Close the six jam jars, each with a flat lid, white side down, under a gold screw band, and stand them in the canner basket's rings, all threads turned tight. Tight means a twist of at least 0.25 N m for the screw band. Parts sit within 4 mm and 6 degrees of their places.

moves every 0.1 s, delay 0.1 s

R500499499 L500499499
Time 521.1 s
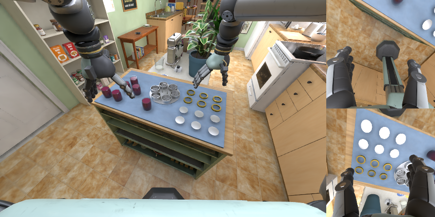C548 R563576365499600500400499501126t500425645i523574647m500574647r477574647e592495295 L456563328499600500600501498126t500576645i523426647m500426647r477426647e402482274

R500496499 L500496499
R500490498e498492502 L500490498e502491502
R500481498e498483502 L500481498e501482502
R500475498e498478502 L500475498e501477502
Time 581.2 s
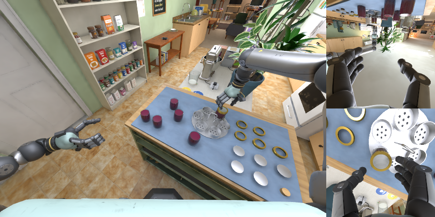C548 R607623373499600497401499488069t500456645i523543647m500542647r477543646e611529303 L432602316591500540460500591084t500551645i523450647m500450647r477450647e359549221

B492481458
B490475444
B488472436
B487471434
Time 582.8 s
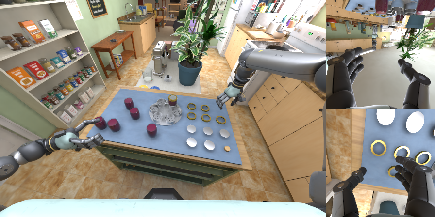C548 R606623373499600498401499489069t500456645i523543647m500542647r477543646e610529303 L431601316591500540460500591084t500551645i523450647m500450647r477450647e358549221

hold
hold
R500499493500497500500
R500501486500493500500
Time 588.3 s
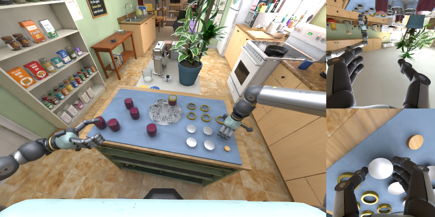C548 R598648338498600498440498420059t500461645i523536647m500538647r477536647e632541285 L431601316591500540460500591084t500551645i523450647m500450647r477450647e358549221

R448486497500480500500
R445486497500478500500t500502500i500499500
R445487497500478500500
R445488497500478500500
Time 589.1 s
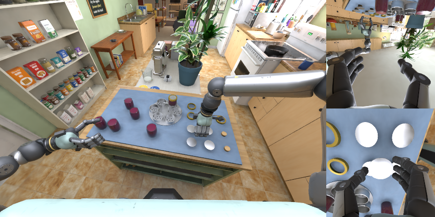C548 R552637337500600498500498400058t500462645i523536647m500538647r477536647e607533306 L432601316591500540460500591084t500551645i523450647m500450647r477450647e358549221

R446490496500479500500
R445489497500478500500
R446489497500478501500e452490515
R446489497500478501500
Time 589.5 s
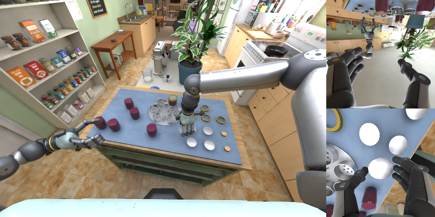C548 R528633336501600498532498405058t500462645i523536647m500538647r477536647e588530314 L432602316591500540460500591084t500551645i523450647m500450647r477450647e359549221

R446489496500478501500
R446489496500478501500
R446491497501479500500
R446492497501479500500
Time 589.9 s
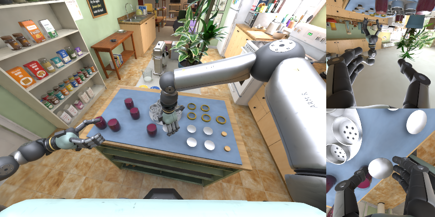C548 R504628335501600498561498421058t500462645i523536647m500538647r477536647e566527318 L432602316591500540460500591084t500551645i523450647m500450647r477450647e359549221

R451494496500480501500
R462496497500485501500
R475499498501490501500
R486501499501494501500
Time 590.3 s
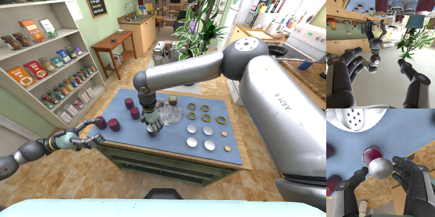C548 R485627334501600499579498439058t500462645i523536647m500538647r477536647e550526317 L432602316591500540460500591084t500551645i523450647m500450647r477450647e359549221

R495502499500497500500
R499501499
hold
hold
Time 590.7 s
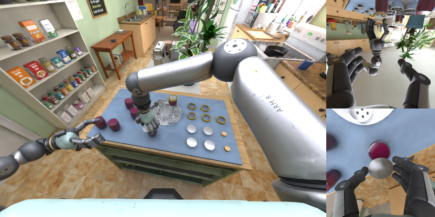C548 R482627334501600499582498443058t500462645i523536647m500538647r477536647e547527316 L432602316591500540460500591084t500551645i523450647m500450647r477450647e359549221

hold
hold
hold
R502499499
hold
R502499499
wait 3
R504501504
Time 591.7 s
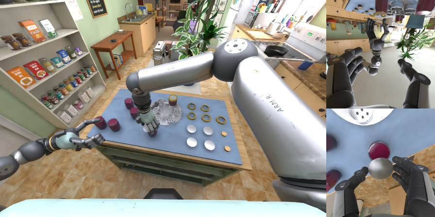C548 R482627334501600499582498443058t500462645i523536647m500538647r477536647e548527316 L432602316591500540460500591084t500551645i523450647m500450647r477450647e359549221

R508503509
R511508513
R511513513
R507513508
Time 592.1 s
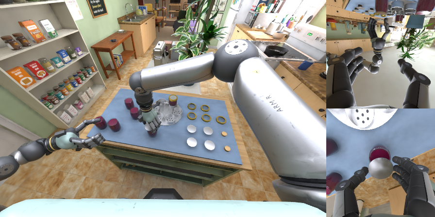C548 R486630339501600499582498443058t500462645i523536647m500538647r477536647e549529317 L432602316591500540460500591084t500551645i523450647m500450647r477450647e359549221

R502509502
R500505498
R501502498
Rt500501500m500499500
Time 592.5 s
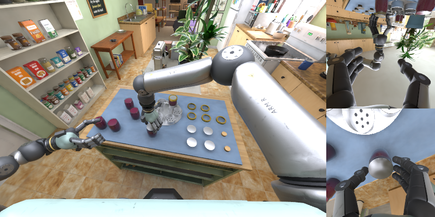C548 R486634340501600499582498443058t500462645i523536647m500538647r477536647e549531318 L432602316591500540460500591084t500551645i523450647m500450647r477450647e359549221

R502500499t500499500m500501500
Ri500501500r500501500
Rt500498500i500502500m500501500r500502500
Rt500498500m500502500
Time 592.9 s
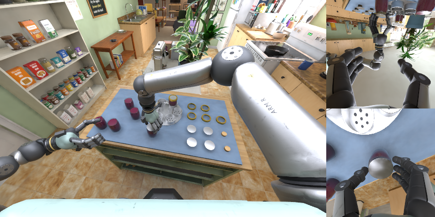C548 R486634340501600499582498443060t500461645i523536647m500539647r477536647e549531318 L432602316591500540460500591084t500551645i523450647m500450647r477450647e359549221

R501499499t500496500i500504500m500504500r500504500
Rt500493500i500508500m500507500r500508500
Rt500491500i500510500m500509500r500510500
Rm500506500
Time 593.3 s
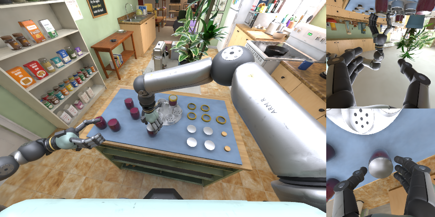C548 R486634340501600499582498443072t500455645i523543647m500545647r477543647e549531318 L432602316591500540460500591084t500551645i523450647m500450647r477450647e359549221

Ri500505500
hold
R501495499
R501488499500499500500e498489497
R508484500e504488498
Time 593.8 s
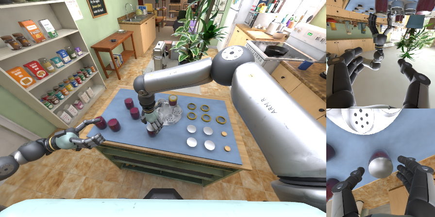C548 R486633340501600499582498443079t500451645i523548647m500548647r477547647e549529317 L432602316591500540460500591084t500551645i523450647m500450647r477450647e359549221

R517485502e514488499
R531490506e526492501
R544495509e536494501
R552500510
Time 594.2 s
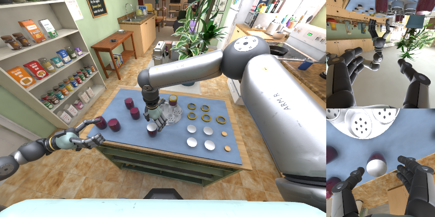C548 R496628342501600499582498443079t500451645i523548647m500548647r477547647e561525317 L432602316591500540460500591084t500551645i523450647m500450647r477450647e359549221

R553503510
R553504510
R553506510
R553507510501499500500
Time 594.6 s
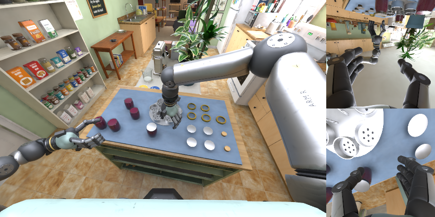C548 R518629347501600499582499443079t500451645i523548647m500548647r477547647e579524315 L432601316591500540460500591084t500551645i523450647m500450647r477450647e359549221

R553507510
R554507511e532500491
R553508511
R552508510500500500500e532510490
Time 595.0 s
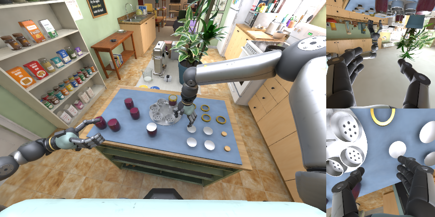C548 R541633352501600500583499444079t500451645i523548647m500548647r477547647e593525311 L432602316591500540460500591084t500551645i523450647m500450647r477450647e358549221

R553509510e533515489
R554509511e531518489
R554509510e527516489
R554509510500499500500e523512489
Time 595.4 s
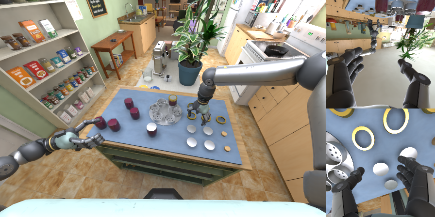C548 R564637357500600500583499444079t500451645i523548647m500548647r477547647e608532306 L432601316591500540460500591084t500551645i523450647m500450647r477450647e358549221

R552508510e521514489
R552508510e520515489
R553508510
R551508511e510511494
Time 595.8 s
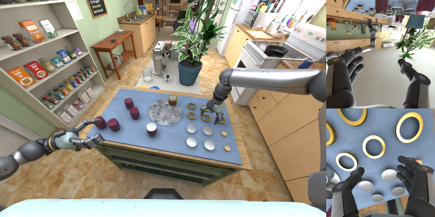C548 R586641361500600500584500445079t500451645i523548647m500548647r477547647e616537301 L431602316591500540460500591084t500551645i523450647m500450647r477450647e358549221

R548508510e509515495
R540506507e504511498
R529504505
R517502503
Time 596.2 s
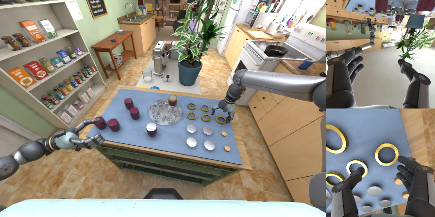C548 R605644365500600500584500445079t500451645i523548647m500548647r477547647e618541299 L431601316591500540460500591084t500551645i523450647m500450647r477450647e358549221

R509500501
hold
hold
R500500499
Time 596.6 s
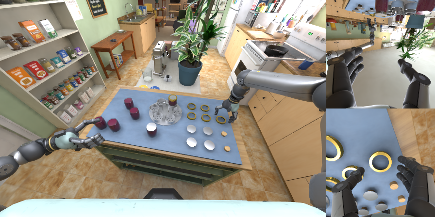C548 R608645366500600500584500445079t500451645i523548647m500548647r477547647e618541299 L431601316591500540460500591084t500551645i523450647m500450647r477450647e358549221

hold
hold
R499500499
hold
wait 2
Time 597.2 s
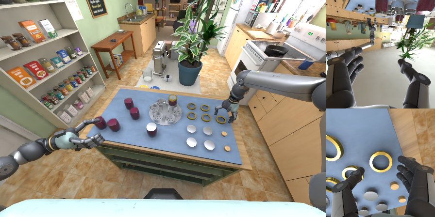C548 R608645366500600500584500445079t500451645i523548647m500548647r477547647e618541300 L431601316591500540460500591084t500551645i523450647m500450647r477450647e358549221

R501504499
R501509499t500502500i500499500m500499500r500499500
R501515499500500501500t500506500i500495500m500495500r500495500
R501519499t500509500i500492500m500492500r500492500
R500516499t500511500i500489500m500489500r500489500
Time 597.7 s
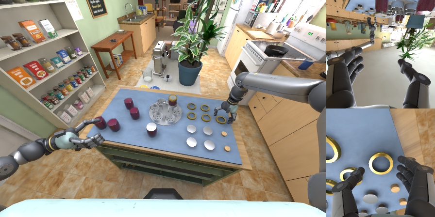C548 R608650367500600500583500445074t500454645i523545647m500545647r477545647e617545301 L431601316591500540460500591084t500551645i523450647m500450647r477450647e358549221

R500509499i500488500m500489500r500488500
R501503499t500499500i500498500m500500499r500499500
R501502498t500509498i500498499m500495499r500498499
Rt500520496i500495499m500490499r500495499
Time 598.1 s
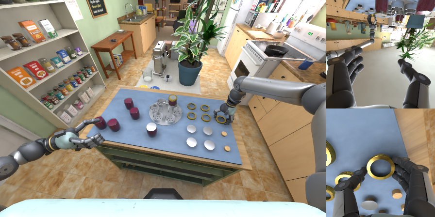C548 R608653367500600500583500445065t500458645i523536647m500541647r477536647e617547301 L432601316591500540460500591084t500551645i523450647m500450647r477450647e358549221

Rt500528493i500489498m500485498r500489498
Rt500525494m500483498
Rt500528493i500484498m500478497r500488498
R501499498501499500500t500527493i500484497m500477497
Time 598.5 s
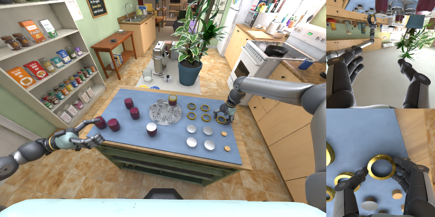C548 R608654367500600500584500445061t500463644i523535646m500541646r477533646e617547301 L432601316591500540460500591084t500551645i523450647m500450647r477450647e358549221

R500494498501497500500i500485497
R497487498500495500500m500478497e503500498
R486480496500490500500e502494498
R472476493500485500500
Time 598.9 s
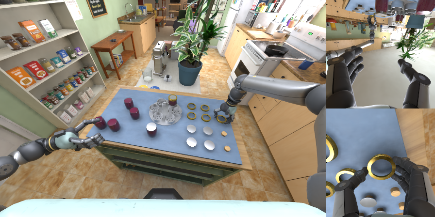C548 R605649366500600500588500452061t500463644i523535646m500541646r477532646e618545299 L431601316591500540460500591084t500551645i523450647m500450647r477450647e358549221

R460477491500481500500
R453483488499480500500
R450486488500479501500
R449488488500479501500
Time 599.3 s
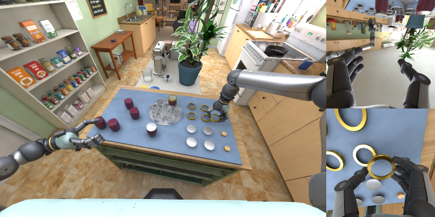C548 R586641362500600501598500480061t500463644i523535646m500541646r477532646e617539301 L432601316591500540460500591084t500551645i523450647m500450647r477450647e358549221

R450490487500480500500
R450490488500480500500
R449490488500479500500
R450490487499479500500e474488514
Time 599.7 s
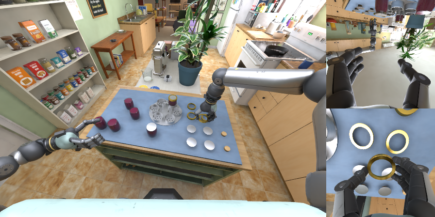C548 R564637357500600501599500511061t500463644i523535646m500541646r477532646e609536306 L432601316591500540460500591084t500551645i523450647m500450647r477450647e358549221

R449489487499479501500e470485514
R449489487500479501500e470487513
R451490487500480500500e468491513
R450490488500479501500e466491512
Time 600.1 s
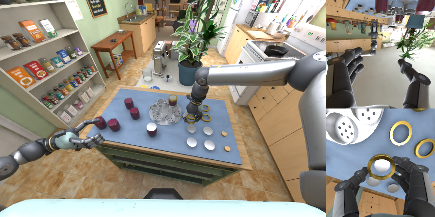C548 R542633352500600500591500541061t500463644i523535646m500541646r477532646e596530311 L432602316591500540460500591084t500551645i523450647m500450647r477450647e359549221

R450490488500479501500e464493511
R451490488500480500500
R449490487500479500500
R449490487500479501500
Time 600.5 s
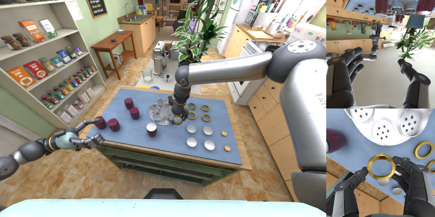C548 R520629347500600500574500568061t500463644i523535646m500541646r477532646e580527316 L432601316591500540460500591084t500551645i523450647m500450647r477450647e359549221

R449491487500479501500
R451492487500480500500
R453493488500481500500
R456494489500482501500
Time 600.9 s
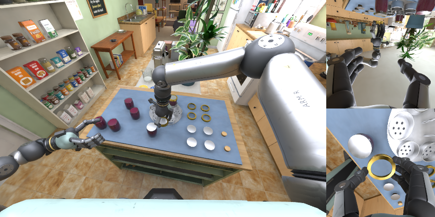C548 R498626342500600500550500587061t500463644i523535646m500541646r477532646e562524317 L432601316591500540460500591084t500551645i523450647m500450647r477450647e359549221

R466497491500486501500
R478500493500490500500
R489501496501494500500
R495502498
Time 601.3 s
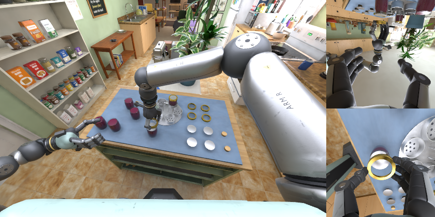C548 R487626340500600501535500594061t500463644i523535646m500541646r477532646e552524316 L432601316591500540460500591084t500551645i523450647m500450647r477450647e359549221

hold
hold
hold
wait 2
R502499499
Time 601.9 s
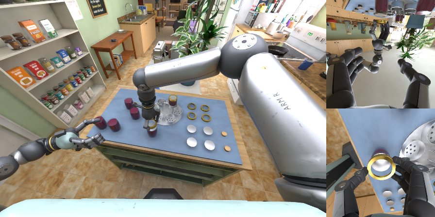C548 R487626340500600501535500594061t500463644i523535646m500541646r477532646e552524316 L432601316591500540460500591084t500551645i523450647m500450647r477450647e359549221

hold
R502498498
hold
R501499499
R501500499
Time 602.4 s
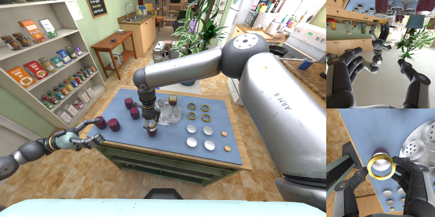C548 R487626340500600501535499594061t500463644i523535646m500541646r477532646e552524316 L432601316591500540460500591084t500551645i523450647m500450647r477450647e359549221

R501504498
R502509497
R502514497
R501516498500499500500
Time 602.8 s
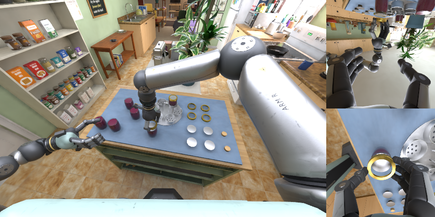C548 R487630339500600500535500594061t500463644i523535646m500541646r477532646e552527317 L432601316591500540460500591084t500551645i523450647m500450647r477450647e359549221

R501513499
R501509499500502500500t500525494i500486497m500479497r500490498
R501504499500512500500t500522496i500488498m500481498r500492499
R500501499500523501500t500520496i500489498m500482498r500494499
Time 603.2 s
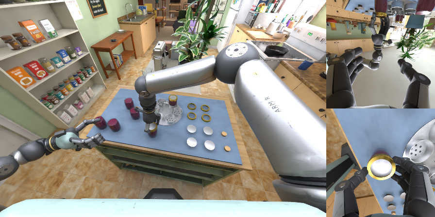C548 R487634339500600500541500591061t500462645i523535646m500541646r477531646e551530318 L432601316591500540460500591084t500551645i523450647m500450647r477450647e359549221

R500502500500537501500t500518497i500490498m500484498r500495499
R500502500500549500500t500517497i500491498r500496499
R501502499500554500500i500492499m500485499e498513502
R501502500500555500500t500517497m500486499r500497499e498507501
